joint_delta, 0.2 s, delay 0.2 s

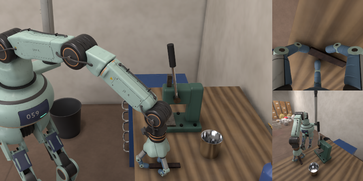R joints -13 68 48 -2 56 -29, 632 160 -2, 0 0 -100, 73 68 0, 47, tips 0 -32 132, 27 16 131, -27 15 131. Torso joints 269. Camera 1106 -455 825, -58 62 -53, 73 68 0

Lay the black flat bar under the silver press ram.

R500505495501501499492t500505501i496498502m504498502
